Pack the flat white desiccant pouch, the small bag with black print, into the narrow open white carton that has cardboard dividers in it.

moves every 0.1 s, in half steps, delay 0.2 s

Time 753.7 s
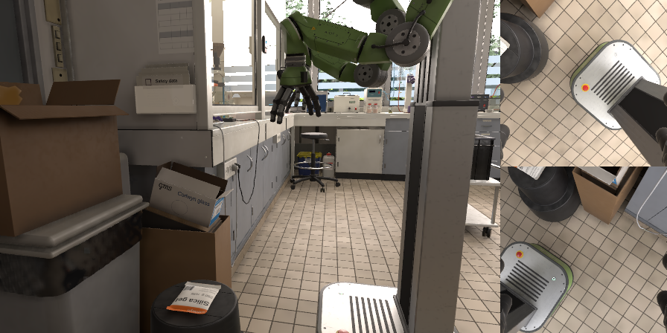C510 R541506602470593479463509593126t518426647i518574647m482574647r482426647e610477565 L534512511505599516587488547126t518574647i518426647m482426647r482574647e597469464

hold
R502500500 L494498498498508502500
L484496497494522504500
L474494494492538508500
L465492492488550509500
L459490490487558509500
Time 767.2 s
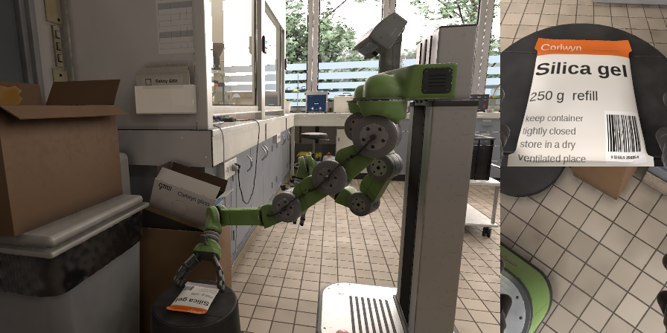C510 R541628602470593479463509593126t518426647i518574647m482574647r482426647e610600565 L456646493483565426403500522126t518574647i518426647m482426647r482574647e530582503

L502504500t500490500i500510500m500510500r500490500
Lt500488500i500512500m500512500r500488500
Lt500490500i500511500m500511500r500489500
Lt500493500i500511500m500511500r500489500
Lt500495500i500511500m500511500r500489500
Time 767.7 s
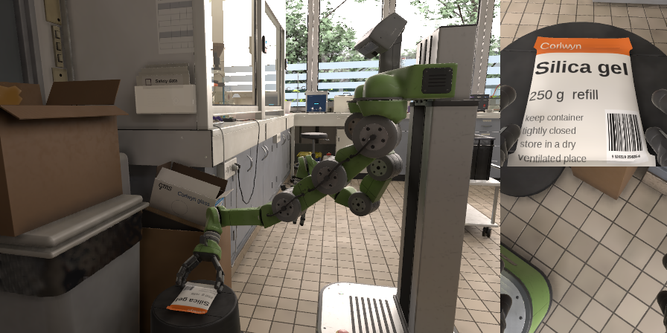C510 R541628602470593479463509593126t518426647i518574647m482574647r482426647e610600565 L456646494483565426403500522109t518563647i518437647m482437647r482563647e530582503

Lt500495500i500511500m500511500r500489500
Lt500494500i500511500m500511500r500489500
Lt500493500i500511500m500511500r500489500
Lt500492500i500511500m500511500r500489500
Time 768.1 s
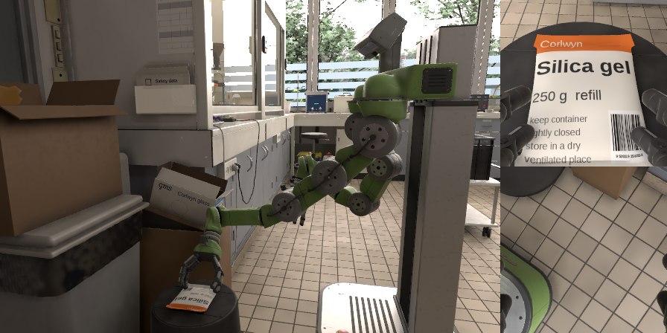C510 R541628602470593479463509593126t518426647i518574647m482574647r482426647e610600565 L456646494483565426403500522089t518555647i518450647m482450647r482550647e530582503

Lt500491500i500512500m500512500r500488500
Lt500491500i500512500m500512500r500488500
Lt500491500i500512500m500512500r500488500
Lt500491500i500512500m500512500r500488500
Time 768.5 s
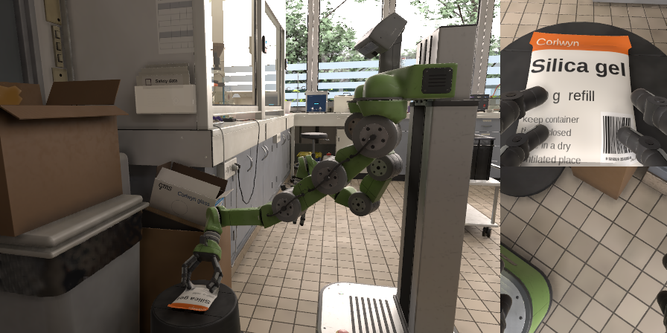C510 R541628602470593479463509593126t518426647i518574647m482574647r482426647e610600565 L456646494483565426403500522065t518545647i518464647m482463647r482537647e530582503

Lt500488500i500513500m500513500r500487500
Lt500488500i500513500m500513500r500487500
Lt500487500i500508500m500511500r500489500
Lt500487499i500506499m500506499r500494499
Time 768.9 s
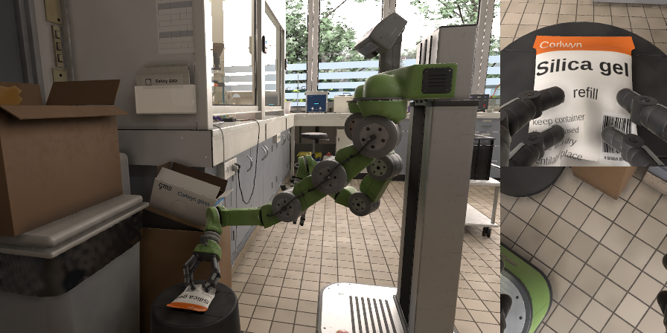C510 R541628602470593479463509593126t518426647i518574647m482574647r482426647e610600565 L456646494483565426403500522038t518532647i518478647m482478647r482522647e530582503

Lt500487499i500504499m500504499r500496499
Lt500496498i500509497m500509497r500491497
Lt500499500i500502500m500502500r500498500
Lt500499501m500501500r500499500
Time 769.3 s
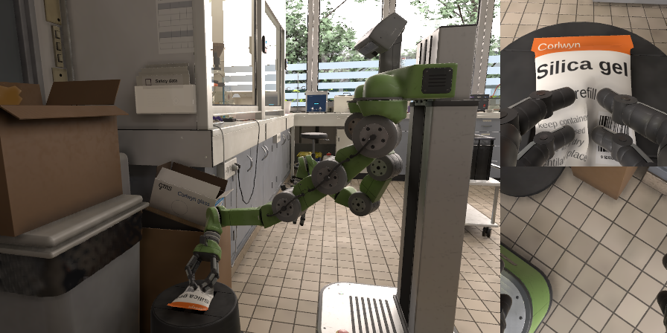C510 R541628602470593479463509593126t518426647i518574647m482574647r482426647e610600565 L456646494483565426403500522014t518516646i518486646m482485647r482515647e530582503

Lt500490497i500511495m500512494r500488494
Lt500499500i500499500m500499500r500501500
Lt500499500i500501500m500502500r500498500
Lt500495498i500507497m500512495r500488495
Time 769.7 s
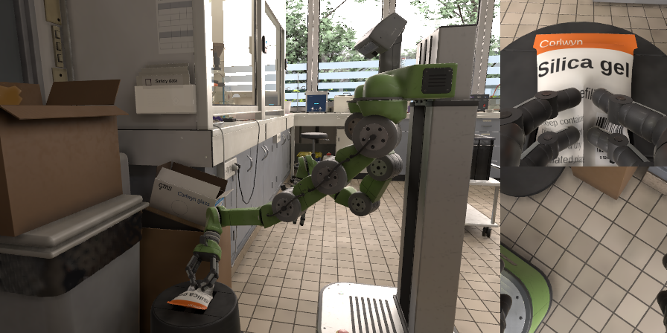C510 R541628602470593479463509593126t518426647i518574647m482574647r482426647e610600565 L456646494483565426403500522002t518511645i518493644m482490645r482510645e530582503

Lt500500501i500496502m500498501r500502501
hold
Lm500496501
Lm500498501
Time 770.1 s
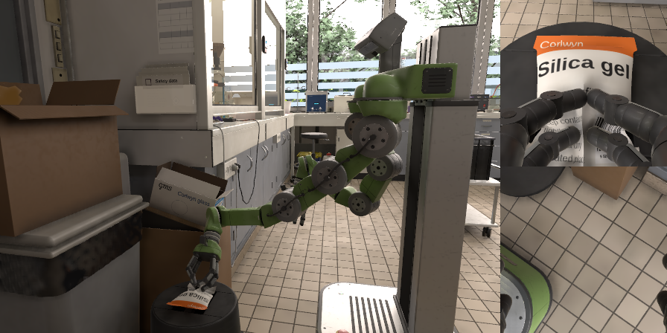C510 R541628602470593479463509593126t518426647i518574647m482574647r482426647e610600565 L456646494483565426403500522002t518511645i518493645m482489646r482511646e530582503

hold
L500494498
L502484498m500501500
L502472498
L502458500
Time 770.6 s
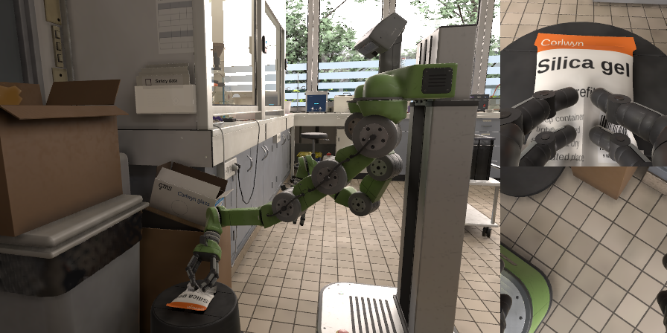C510 R541628602470593479463509593126t518426647i518574647m482574647r482426647e610600565 L456646494483565426403500522009t518513646i518488647m482486647r482513647e530582503

L500440500
L500418500
L500408498
L502420498
